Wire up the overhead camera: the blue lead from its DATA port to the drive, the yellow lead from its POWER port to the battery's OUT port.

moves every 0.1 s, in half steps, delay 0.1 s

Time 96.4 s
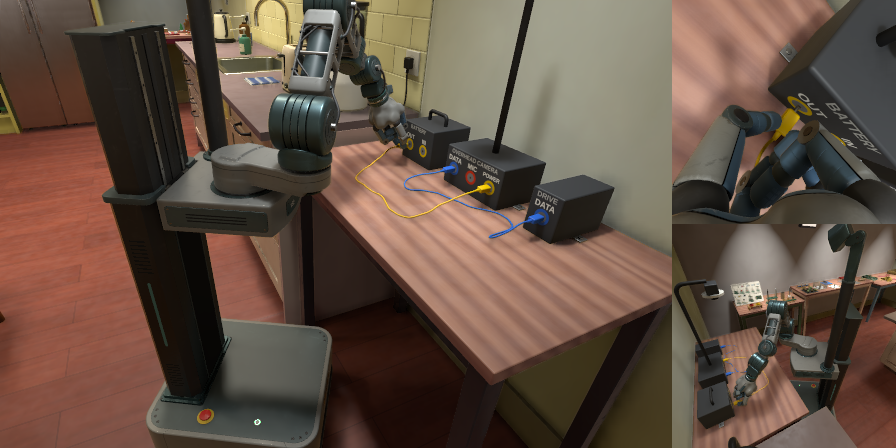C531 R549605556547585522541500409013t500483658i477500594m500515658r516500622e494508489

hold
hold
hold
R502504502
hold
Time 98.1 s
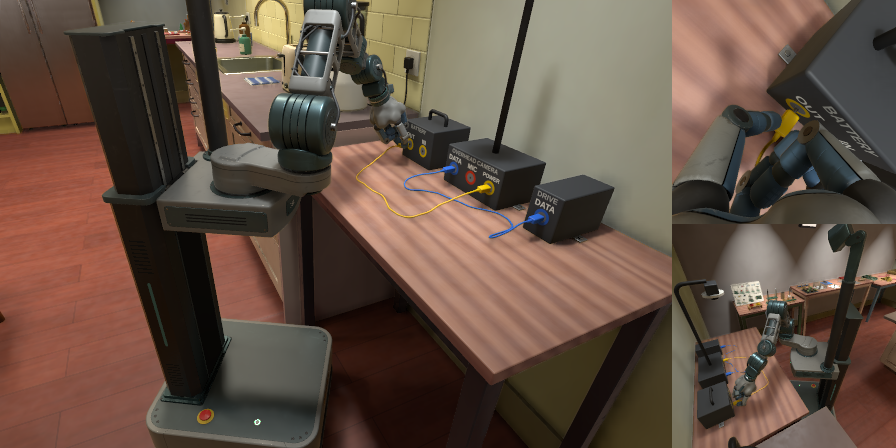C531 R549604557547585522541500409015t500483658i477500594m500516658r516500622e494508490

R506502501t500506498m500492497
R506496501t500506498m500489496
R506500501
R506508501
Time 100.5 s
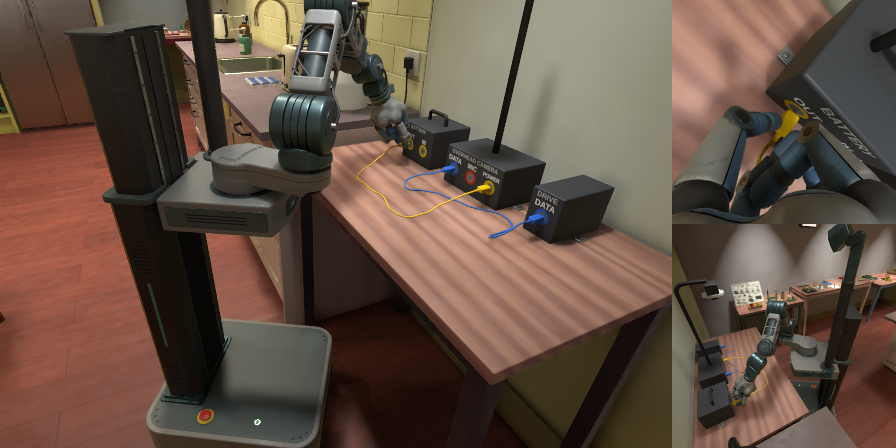C531 R550604557547585522541500409014t500484658i477500594m500516659r516500622e495508490

hold
Rt500487499m500507500
Rt500489497
Rt500490497m500508500
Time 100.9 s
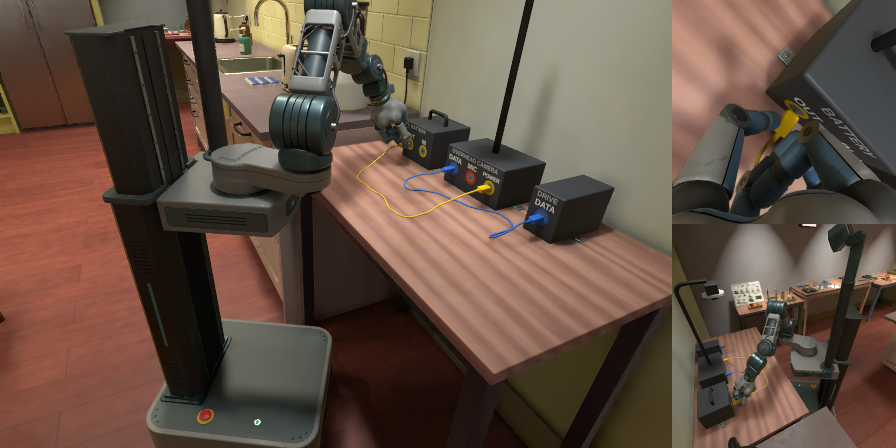C531 R550604557547585522541500409026t500475657i477500594m500520658r516500622e495508490

Rt500497500
Rt500503502m500501499
Rt500505502m500499499
hold
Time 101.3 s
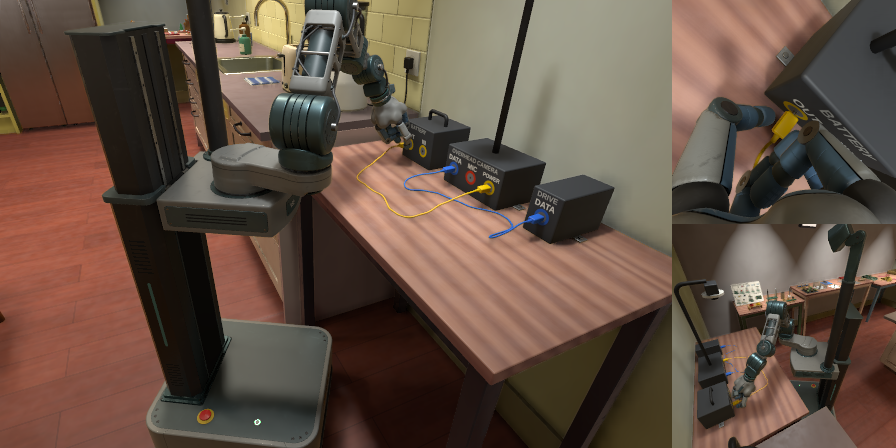C531 R550604557547585522541500409029t500475657i477500594m500523658r516500622e495508490

hold
Rt500501500
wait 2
R491504496
R484508493498500502500
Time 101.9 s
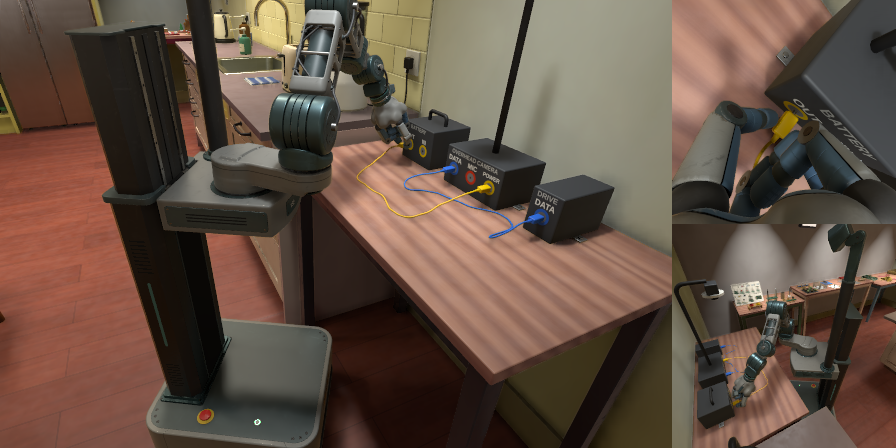C531 R550604557547585522541500409027t500478657i477500594m500523658r516500622e495508490

R480510492
R482510493499500504500
R489506496
hold
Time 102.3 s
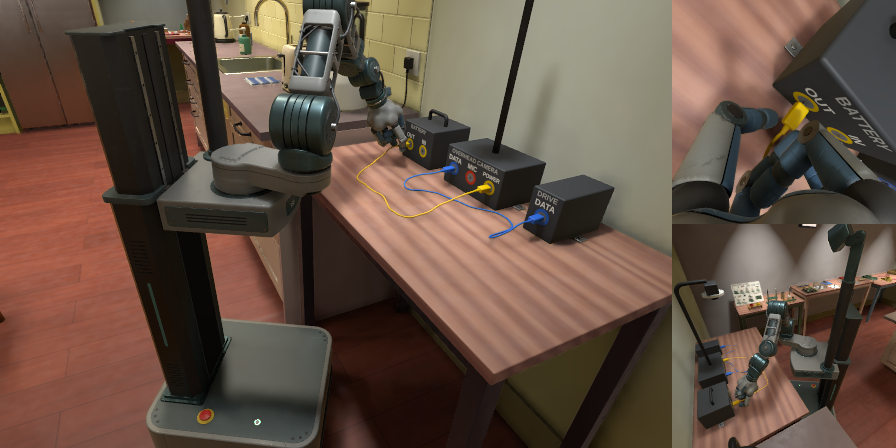C531 R546606555546587521541500409027t500478657i477500594m500523658r516500622e494508489

hold
hold
Rt500511500m500492500
hold
Rm500492500
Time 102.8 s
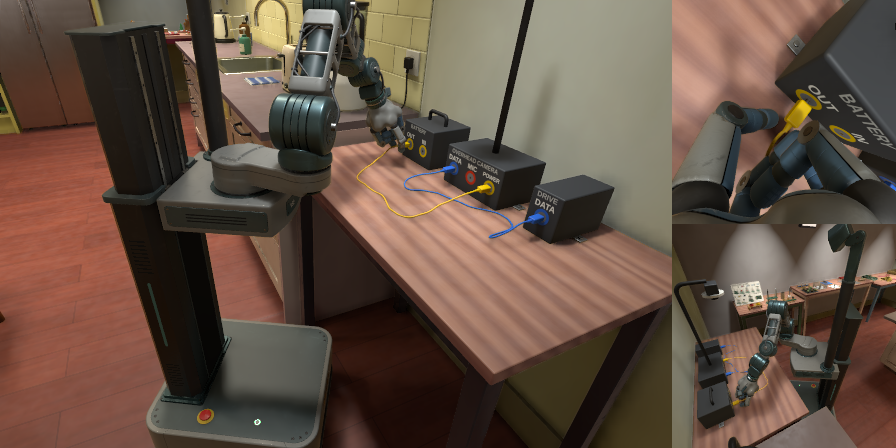C531 R546607555545587521541500409017t500483658i477500594m500519658r516500622e494508489

Rm500492500
hold
hold
Rm500497499
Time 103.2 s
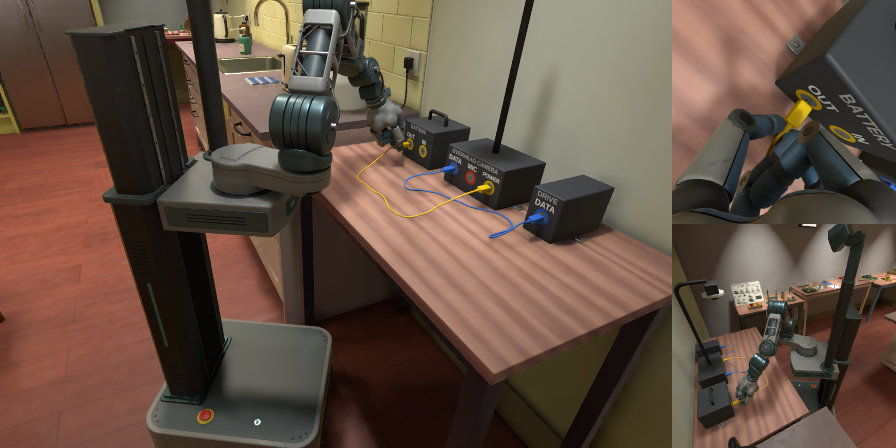C531 R546607555545587521541500409004t500488658i477500594m500511658r516500622e494508489

Rm500496498
Rm500495497
Rm500494497
Rm500494497
Rm500493497
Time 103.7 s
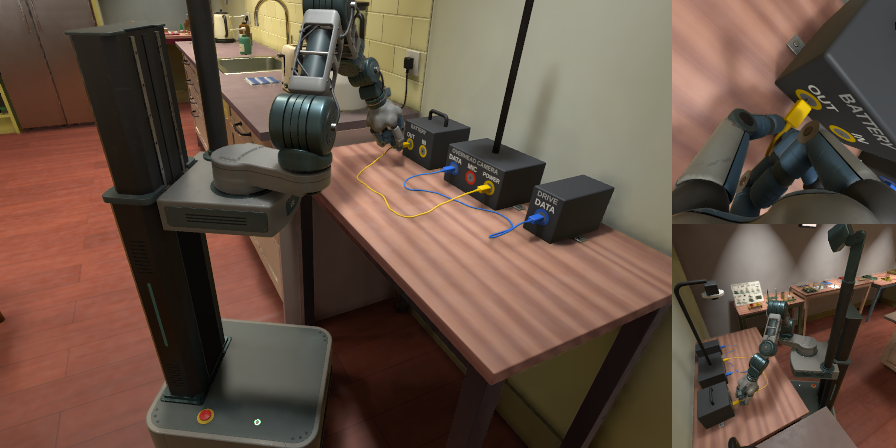C531 R546607555545587521541500409003t500488658i477500594m500510657r516500622e494508489

Rt500502500
R502498502
R507498503t500503499
R511498504t500504498m500495497
